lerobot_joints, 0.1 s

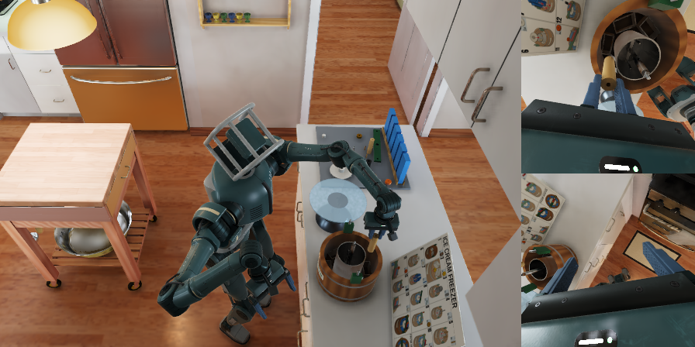R joints 130 77 -84 109 -80 108 -125, 390 -381 371, 42 0 -91, -32 -94 -15, 110. L joints 115 4 -107 47 116 -100 -23, 563 62 275, -3 6 -100, -90 -44 0, 23. Torso joints 450. Base. Camera 617 -874 1507, -34 59 -73, 87 50 0
{"right_j1.pos": 129.6, "right_j2.pos": 76.6, "right_j3.pos": -84.4, "right_j4.pos": 109.5, "right_j5.pos": -79.8, "right_j6.pos": 107.6, "right_j7.pos": -124.8, "right_grip.pos": 100, "left_j1.pos": 115.2, "left_j2.pos": 4.0, "left_j3.pos": -106.7, "left_j4.pos": 47.3, "left_j5.pos": 116.5, "left_j6.pos": -100.2, "left_j7.pos": -22.6, "left_grip.pos": 21, "t1.pos": 450.2, "forward.pos": 0.0, "left.pos": 0.0, "turn_left.pos": 0.0}

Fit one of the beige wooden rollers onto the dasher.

{"right_j1.pos": 129.5, "right_j2.pos": 76.8, "right_j3.pos": -84.4, "right_j4.pos": 109.7, "right_j5.pos": -79.9, "right_j6.pos": 107.4, "right_j7.pos": -124.8, "right_grip.pos": 100, "left_j1.pos": 115.6, "left_j2.pos": 0.2, "left_j3.pos": -104.9, "left_j4.pos": 49.9, "left_j5.pos": 117.6, "left_j6.pos": -99.5, "left_j7.pos": -14.5, "left_grip.pos": 17, "t1.pos": 452.4, "forward.pos": 0.0, "left.pos": 0.0, "turn_left.pos": 0.0}
